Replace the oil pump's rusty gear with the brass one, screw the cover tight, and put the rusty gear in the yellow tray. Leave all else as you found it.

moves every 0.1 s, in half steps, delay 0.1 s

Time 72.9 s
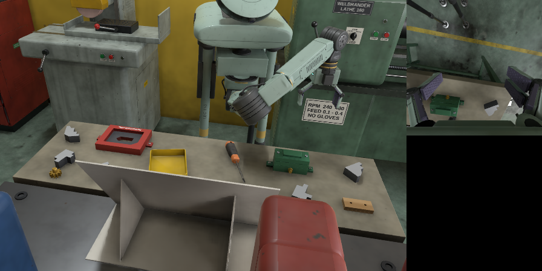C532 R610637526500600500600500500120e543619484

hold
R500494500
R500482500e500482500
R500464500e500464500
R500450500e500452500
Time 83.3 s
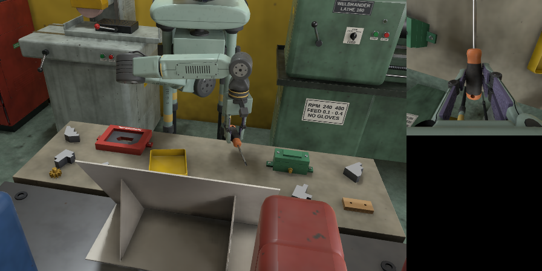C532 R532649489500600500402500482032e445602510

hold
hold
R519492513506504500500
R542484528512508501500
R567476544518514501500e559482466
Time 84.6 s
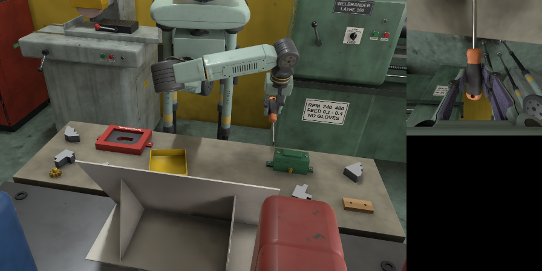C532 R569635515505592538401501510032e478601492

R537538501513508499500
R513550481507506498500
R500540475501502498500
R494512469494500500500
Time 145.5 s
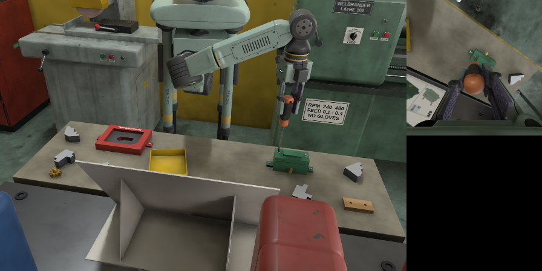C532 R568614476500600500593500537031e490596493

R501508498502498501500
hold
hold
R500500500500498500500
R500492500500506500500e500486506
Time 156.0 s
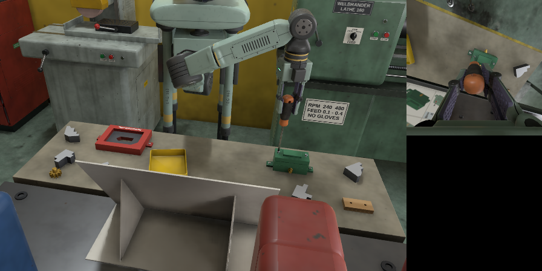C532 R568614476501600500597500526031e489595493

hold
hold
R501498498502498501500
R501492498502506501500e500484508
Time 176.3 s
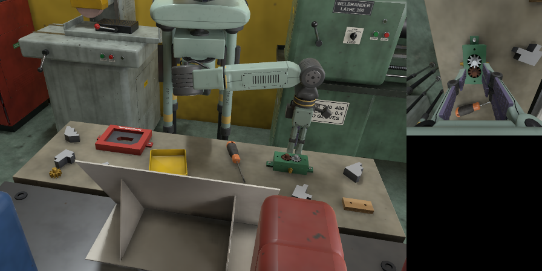C532 R579648474500600500482500402034e492602489

hold
hold
R489510501
R481522501
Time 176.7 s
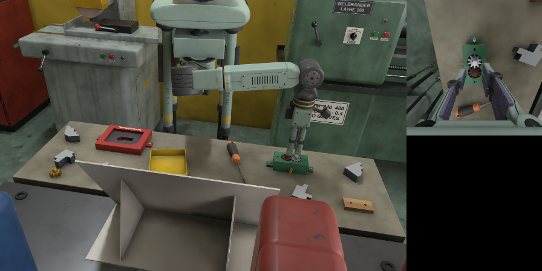C532 R579648474500600500482500402034e491602489

R479530501
R485532502
R494528500
R499518502500500500474
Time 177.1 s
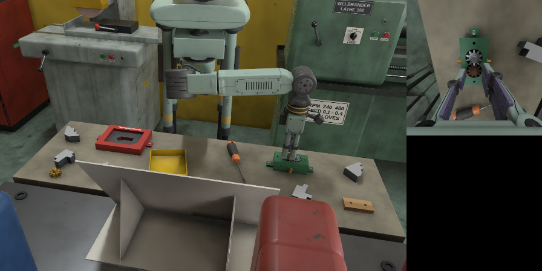C532 R575654475500600500482500402034e487604489

R500510500
hold
hold
hold
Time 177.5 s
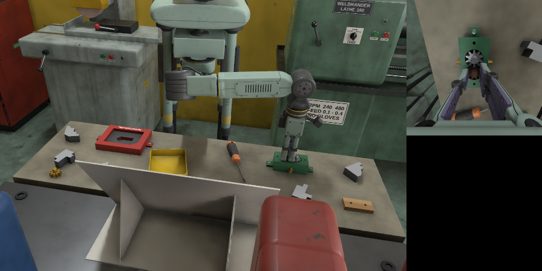C532 R575656475500600500482500402019e487606489

hold
hold
hold
R500500500500500500495
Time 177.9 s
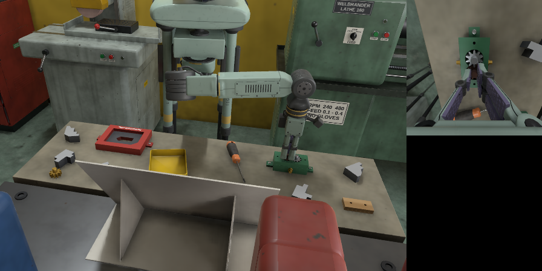C532 R575656475500600500482500402012e487606488

hold
hold
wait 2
R500478500
R498458499
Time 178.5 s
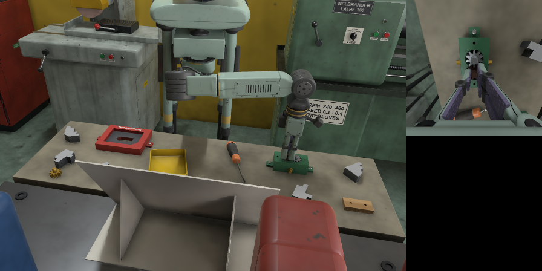C532 R575656475500600500482500402012e487606488

R496442499
R488442499
R460454496
R426472491
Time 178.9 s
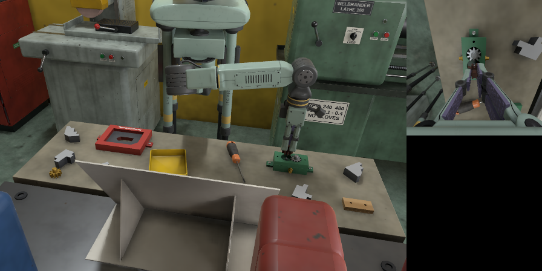C532 R574646475500600500482500402012e487601490

R395490489
R381498488e396518527
R375498488e396522533
R375500488
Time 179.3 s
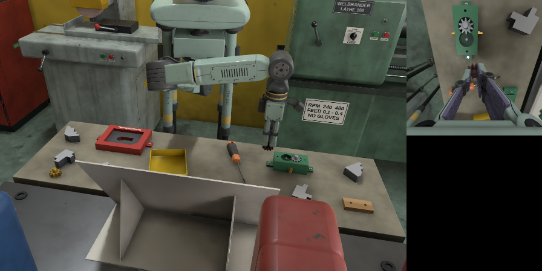C532 R554642473501600499482500402012e469602495

R371500487
R374500486
R374500486
R372500485e419500572
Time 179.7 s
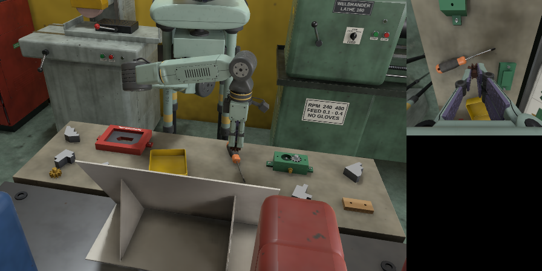C532 R528642470501600500482500402012e448606505

R373500487e428492576
R373498487e437498574
R375500486e444492578
R382502486e455494569
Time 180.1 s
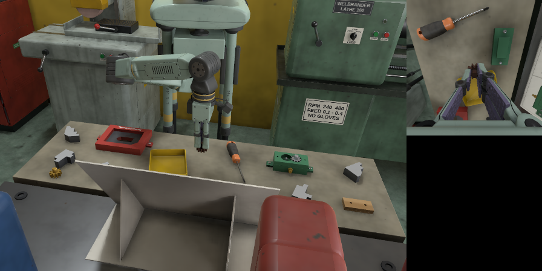C532 R501642467501600500482500402012e432607520

R406508490e466506549
R439518494
R472520497
R492514500
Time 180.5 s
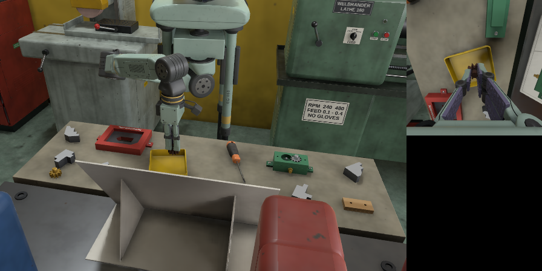C532 R481644465501600500482500402012e425608531

R500506500
hold
hold
R494514507
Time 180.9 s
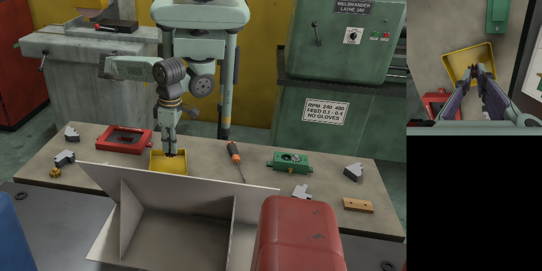C532 R480646465500600500482500402012e424609531

R486530513
R484544514e483512525
R489550512e489494528
R494548507e492494521
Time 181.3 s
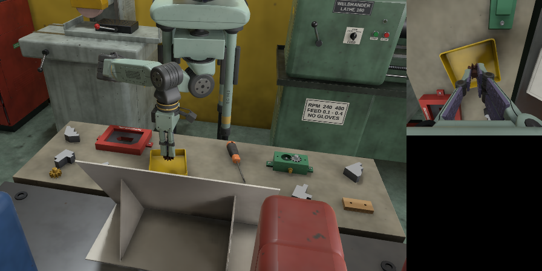C532 R478650467500600500482500402012e422612534

R497542503
R500530500
R500518500500500500520
hold
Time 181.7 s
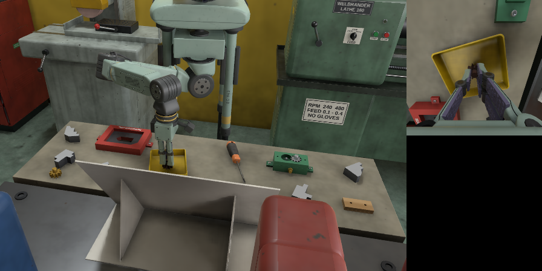C532 R477661468500600500482500402012e420612537

R500502500
R500500500
hold
hold
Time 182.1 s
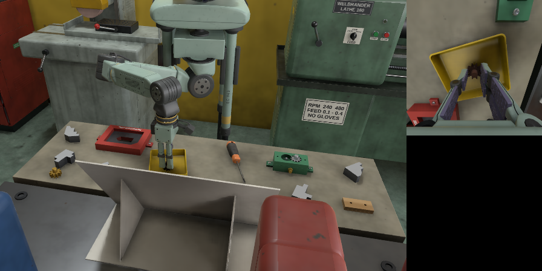C532 R477662468500600500482500402030e420613537

hold
hold
R500476500
R498452499
R484430498
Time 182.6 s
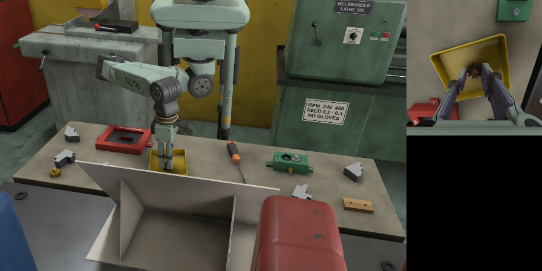C532 R477660468500600500482500402032e420612537

R462426494500500500512
R424446488
R394480485
R377498480
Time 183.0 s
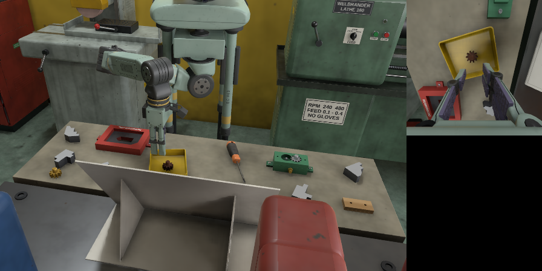C532 R469646467500600500482500402038e421607540

R375500480
R373500481e491500525
R370502483e498482524
R371502481e501486513
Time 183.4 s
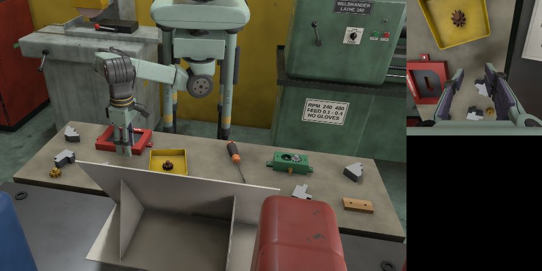C532 R443646463501600500482500402044e418610546

R375500482
R371502481
R373502479
R377502480
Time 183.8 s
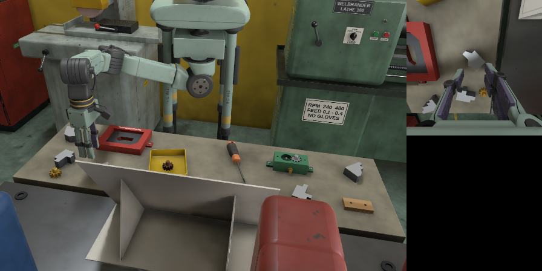C532 R417646459501600500482500402044e418609546

R383504482
R410514487
R442524491
R475524493
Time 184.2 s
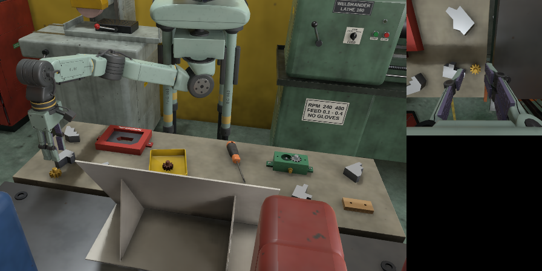C532 R393647456502600500482501402044e420611538

R491516496
R498508499
hold
hold
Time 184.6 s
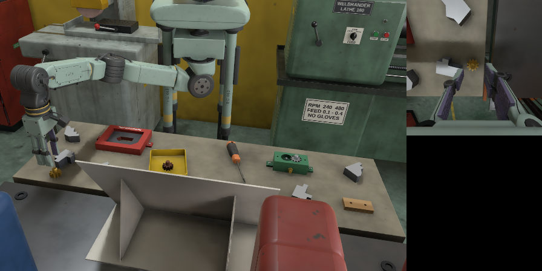C532 R390651455500600500482500402044e420613537

hold
R499514502500522500480
R501530504500544500500
R500544506500548500500
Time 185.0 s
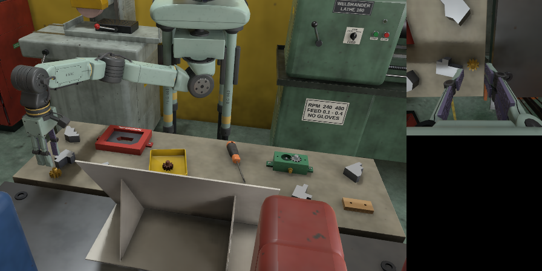C532 R390652455500600500476500403042e420613537

R499546504500540500500
R499542504500526500500
R500530500500510500484
R500516500
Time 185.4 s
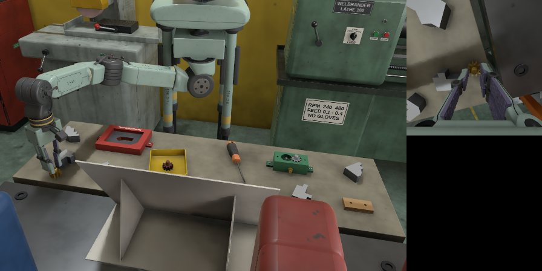C532 R390661456500600500450500414024e418617540

hold
hold
hold
R500500500500500500495
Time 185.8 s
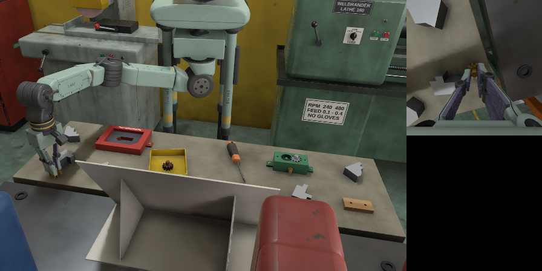C532 R390663456500600500449500414012e417618540

hold
hold
R500476500
R502450501
R506422500
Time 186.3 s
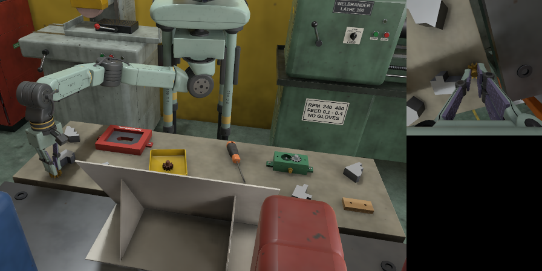C532 R390661456500600500449500414012e418617540

R516412502
R550430505500498500500
R589456509500494500500
R612482513500492500500
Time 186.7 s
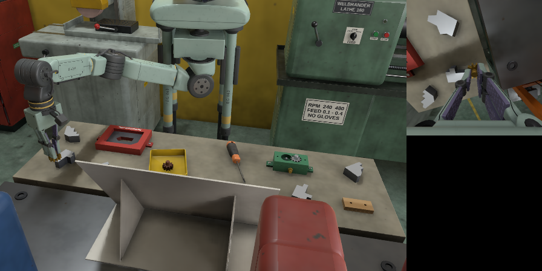C532 R395645456500600500450500414012e420609540

R627494513501492498500
R629500513501494498500
R627500513501494498500
R629500513501494498500
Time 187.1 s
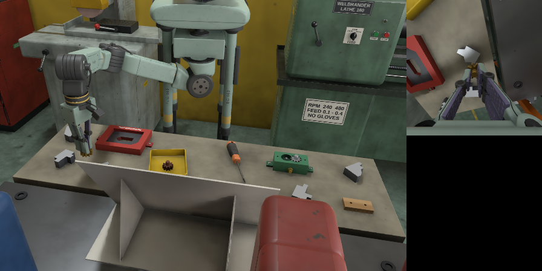C532 R420643459499600499454499411012e419606546

R629500513501492496500
R627500513501492496500
R627500513501494498500
R633500514501494498500
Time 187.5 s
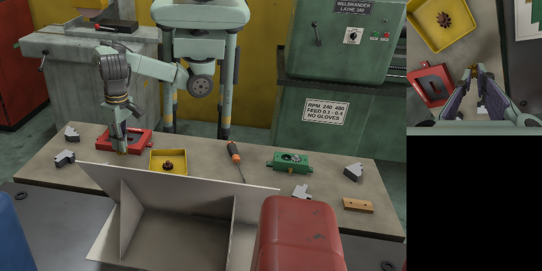C532 R446643462500600499459499409012e420604545

R627500513501492498500
R629500513501492498500
R629500513501494498500
R629500513501494498500
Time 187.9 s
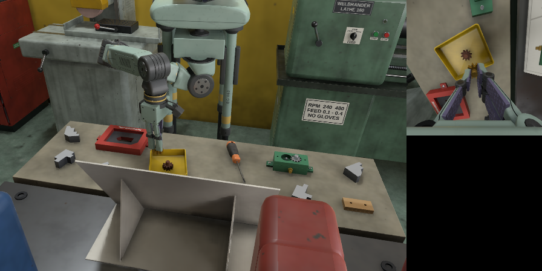C532 R470643464500600500463499407012e424601538

R631500514501492498500e539502430
R627500513500492500500e544506425
R625500512500492500500
R627500513501494498500e562494429
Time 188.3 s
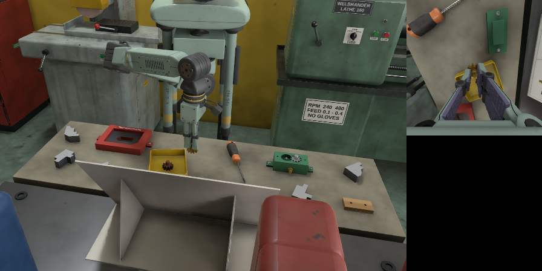C532 R500643467499600500468500405012e433599525

R627500513501494498500e566512422
R625500512501492498500e575508427
R627500513501492498500e585492437
R628498515498494499500e592506433
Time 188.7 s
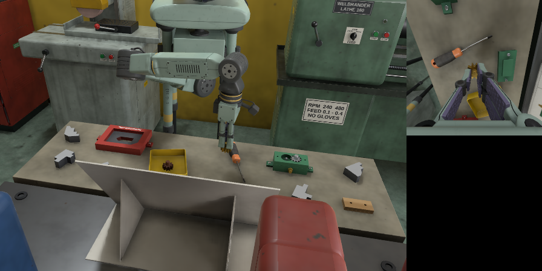C532 R527643470500600500473500404012e448599509

R626498514498494499500e598516435
R625502512501492498500
R625502512501492498500
R617504512498494499500
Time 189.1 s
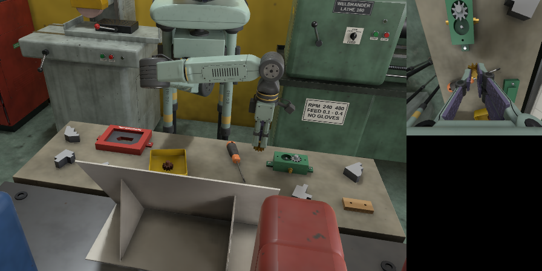C532 R554643473499600501478501402012e469600496

R601510510498496499500
R565528505499496498500
R527542501
R504538499
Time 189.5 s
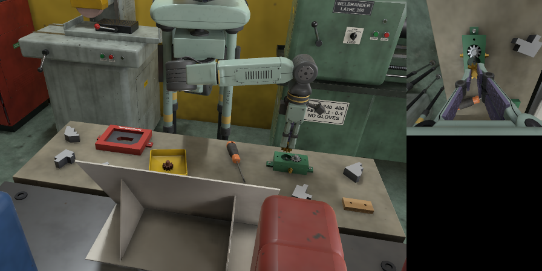C532 R574645475499600500482500402012e487600491

R498522499
hold
hold
hold
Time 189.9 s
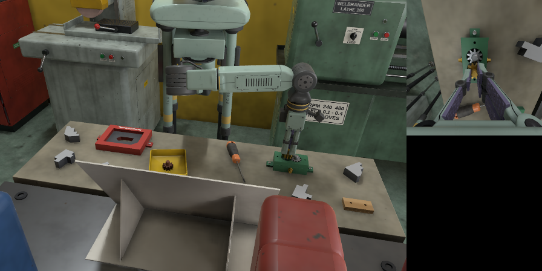C532 R575651475500600500482500402012e487602490

R500500500
R500504500500502500500
R500506500
R500510500
R500510500
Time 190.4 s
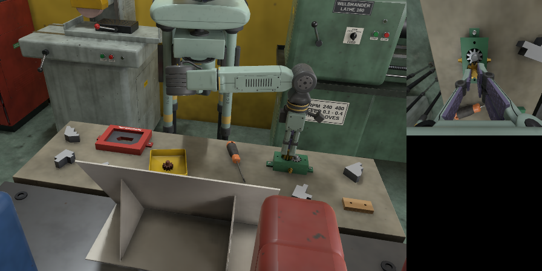C532 R575652475500600500482500402012e487602490

R500512500
R500512500
R500512500
R500508500
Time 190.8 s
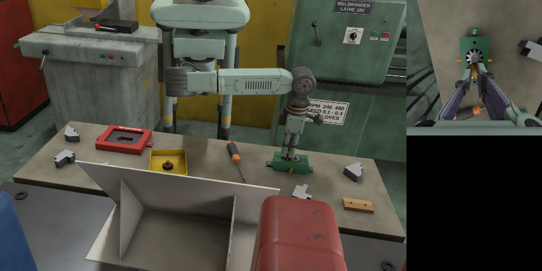C532 R575654475500600500482500402012e487603489

R500506500
R500506500
hold
hold
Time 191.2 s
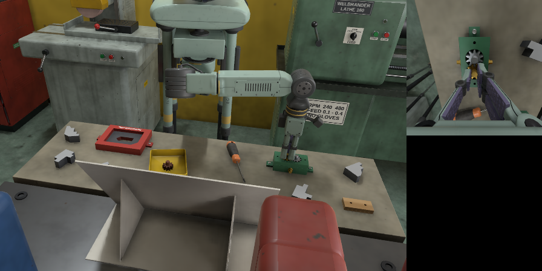C532 R575656475500600500481500402012e486604489

R500500500
R500500500500500500514
hold
hold
hold
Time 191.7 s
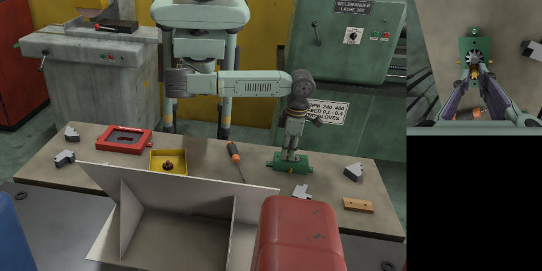C532 R575656475500600500481500402021e486604489

hold
hold
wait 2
R498474499
R491452496500500500540
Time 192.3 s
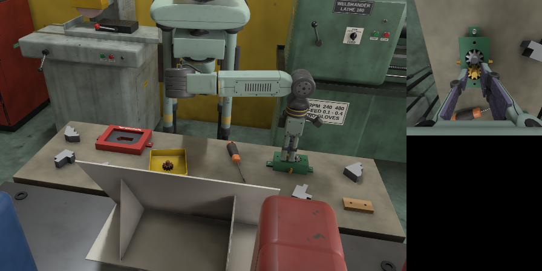C532 R575656475500600500481500402026e486604489

R458450479500500500540
R419468462500500500540
R393484449500500500540
R384494445500500500534
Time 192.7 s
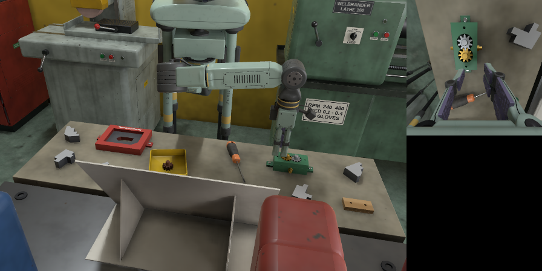C532 R567648471500600500481500402040e480601492

R383500442
R381502442
R384500445
R382500444
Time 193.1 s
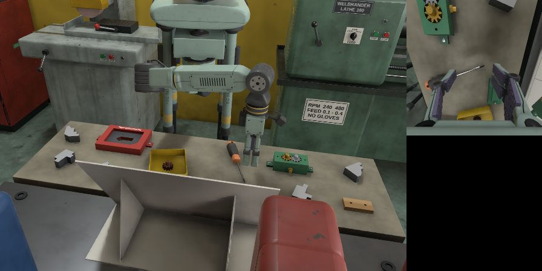C532 R539647458501600500482500402074e462604497

R386500445501498502500
R391504449
R421516463499500502500
R452530477
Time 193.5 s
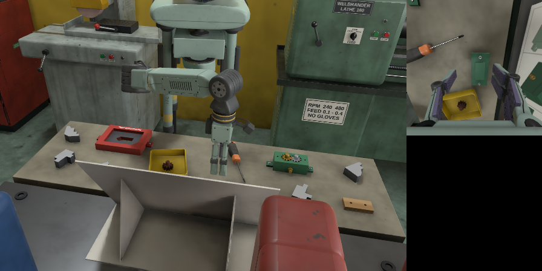C532 R516647447501600501482501402074e450607503

R480528489
R495518497
R500508500
hold
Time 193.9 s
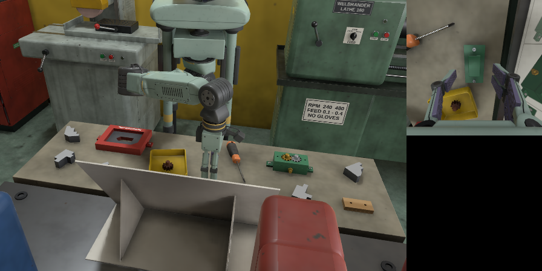C532 R512652445500600500482500402074e446610504

hold
R502520501
R502540501
R500556500
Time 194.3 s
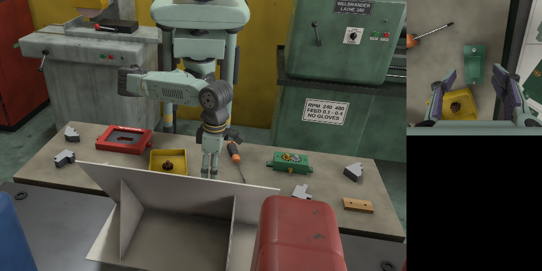C532 R512655445500600500482500402074e446611504

R500554500
R500544500
R500528500500502500470
R500512500
